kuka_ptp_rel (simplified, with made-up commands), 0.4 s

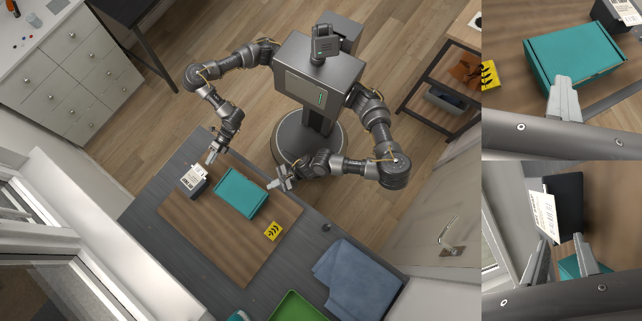R joints 114 22 -122 121 -75 -51 101, 629 -214 111, 87 -9 -49, -50 -5 -87, 32. L joints 122 37 -115 122 -36 -19 -45, 581 108 179, 61 -49 -62, -62 -78 1, 0. Torso joints 641. Base. Camera 792 333 1478, -17 -29 -94, -58 80 -14

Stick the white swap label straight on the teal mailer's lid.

R: PTP_REL {A1 -0.20, A2 0.95, A3 0.88, A4 -1.57, A5 -0.26, A6 2.86, A7 3.71}
L: PTP_REL {A1 -0.02, A2 0.09, A3 -0.01, A4 0.00, A5 0.04, A6 0.02, A7 -0.08}
